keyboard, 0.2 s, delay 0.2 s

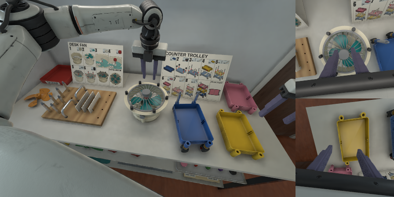R 530 401 259, -1 100 0, -92 0 39, 75. L 8 338 455, 0 98 18, 98 3 -18, 38. Base. Head 23 48. Camera 599, 0 74 67, 100 0 0

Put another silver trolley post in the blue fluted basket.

L> a47 f7 w6 q5
